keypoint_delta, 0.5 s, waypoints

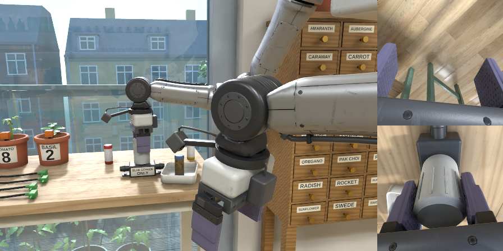R -145 242 916, 0 100 0, -32 0 95, 48. L 55 219 404, -11 98 17, 69 -5 72, 94. Base. Camera 331, 0 19 98, 100 1 0

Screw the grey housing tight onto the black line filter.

R500502500503500490496500511 L500500500 B500500500
